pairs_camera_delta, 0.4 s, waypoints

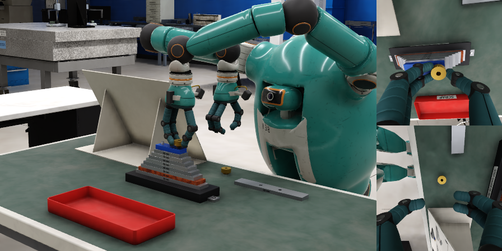R 110 18 1694, -1 98 22, -64 16 -75, 47, tips 0 -33 129, 12 32 131, -12 31 130. L -23 38 1521, -2 98 21, 67 17 -72, 20, tips 0 19 145, 12 -19 147, -12 -17 147. Base. Camera 499, 1 -98 -21

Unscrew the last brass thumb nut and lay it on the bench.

R: position x=+0 y=+0 z=+0 grip=-1 thumb thumb_x=+0 thumb_y=+0 thumb_z=+0 index index_x=+0 index_y=+0 index_z=+0 middle middle_x=+0 middle_y=+0 middle_z=+0 | L: position x=+0 y=+0 z=+0 rotation rx=-0.8 ry=+33.3 rz=+7.2 grip=+12 thumb thumb_x=+0 thumb_y=+5 thumb_z=+0 index index_x=+0 index_y=-5 index_z=+0 middle middle_x=+0 middle_y=-7 middle_z=+0 | base forward=+0 left=+0 turn_left=+0.0
